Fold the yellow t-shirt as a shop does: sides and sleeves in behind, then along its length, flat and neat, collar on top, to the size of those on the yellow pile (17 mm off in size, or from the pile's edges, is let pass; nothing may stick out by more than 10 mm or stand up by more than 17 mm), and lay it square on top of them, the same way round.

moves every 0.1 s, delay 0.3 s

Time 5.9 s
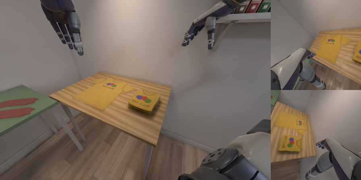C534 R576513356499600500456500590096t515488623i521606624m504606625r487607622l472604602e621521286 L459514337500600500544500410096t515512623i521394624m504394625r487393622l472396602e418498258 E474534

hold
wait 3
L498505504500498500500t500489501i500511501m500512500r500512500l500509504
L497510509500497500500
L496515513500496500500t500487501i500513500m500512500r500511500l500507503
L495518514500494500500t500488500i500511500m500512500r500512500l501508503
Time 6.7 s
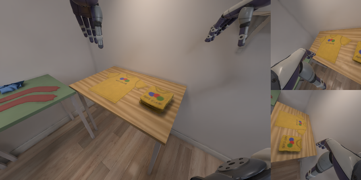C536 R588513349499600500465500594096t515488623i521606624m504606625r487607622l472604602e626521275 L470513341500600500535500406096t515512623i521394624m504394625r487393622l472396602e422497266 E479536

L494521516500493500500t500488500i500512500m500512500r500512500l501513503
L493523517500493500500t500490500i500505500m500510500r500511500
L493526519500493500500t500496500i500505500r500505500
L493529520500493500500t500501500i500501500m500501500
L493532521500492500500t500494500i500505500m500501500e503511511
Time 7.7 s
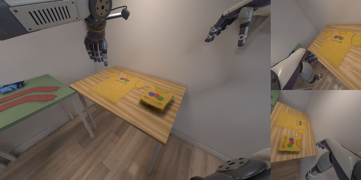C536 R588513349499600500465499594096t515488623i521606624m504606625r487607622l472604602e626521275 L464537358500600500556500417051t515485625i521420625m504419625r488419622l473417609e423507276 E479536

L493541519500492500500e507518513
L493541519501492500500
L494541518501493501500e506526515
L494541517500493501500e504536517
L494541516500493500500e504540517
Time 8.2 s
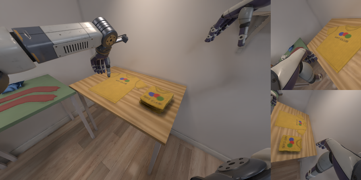C536 R588513349499600500465499594096t515488623i521606624m504606625r487607622l472604602e626521275 L460558368500600499567499426051t515486625i521420625m504420625r488419622l473417609e426517284 E479536

L495539515500494500500e504539514
L495538514500494500500e505539511
L496536513501495500500e507532509
L496535511501495500500
L496533510500496500500
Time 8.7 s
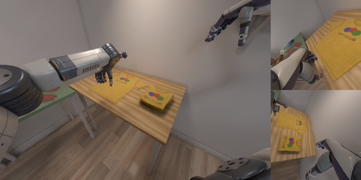C536 R588513349499600500465500594096t515488623i521606624m504606625r487607622l472604602e626520274 L457579377500600499576500435051t515486625i521420625m504420625r488419622l473417609e429535292 E479536

L497530508500497500500e509525506
L498527507500497501500
L499523505500497500500
L498518504501498500500
L499511503
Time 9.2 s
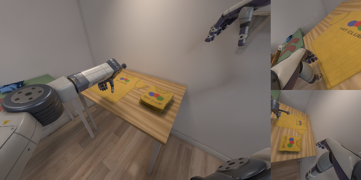C536 R588513349499600500465499594096t515488623i521606624m504606625r487607622l472604602e626521275 L455597383500600500581500442051t515486625i521420625m504420625r488419622l473417609e433549296 E479536

hold
L500500500
hold
hold
L500502500
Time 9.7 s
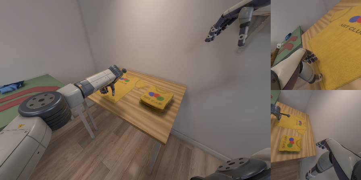C536 R588513349499600500465500594096t515488623i521606624m504606625r487607622l472604602e626521275 L455605385500600500583500444051t515486625i521420625m504420625r488419622l473417609e436555297 E479536

L500505500
L500506500
L500506500
L500506500
L501506500
L501506500
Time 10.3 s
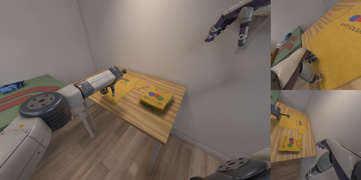C536 R588513349499600500465499594096t515488623i521606624m504606625r487607622l472604602e626521275 L455606385500600500583500444051t515486625i521420625m504420625r488419622l473417609e436556297 E479536

L500506500
L500506500
L500506500
L500506500
L500505500
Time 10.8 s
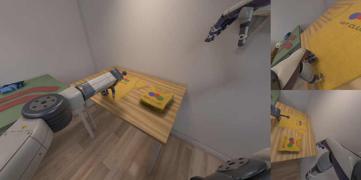C536 R588513349499600500465499594096t515488623i521606624m504606625r487607622l472604602e626521275 L455610385500600500583500444051t515486625i521420625m504420625r488419622l473417609e436557297 E479536

L500505500
L500506500
L500506500
L500500500
hold
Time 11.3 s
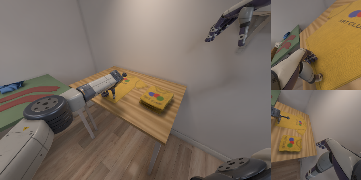C536 R588513349499600500465499594096t515488623i521606624m504606625r487607622l472604602e626521275 L455613385500600500583500444051t515486625i521420625m504420625r488419622l473417609e436559297 E479536

Lt500501500
hold
hold
hold
hold
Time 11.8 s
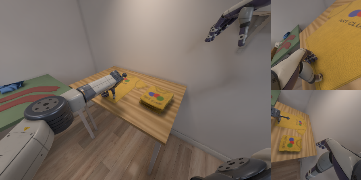C536 R588513349499600500465499594096t515488623i521606624m504606625r487607622l472604602e626521275 L455613385500600500583500444052t515487625i521420625m504420625r488419622l473417609e436559297 E479536

L500501500
L500502500
L500503500m500499500
L500503500499499500500
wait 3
L499504500
Lt500501499
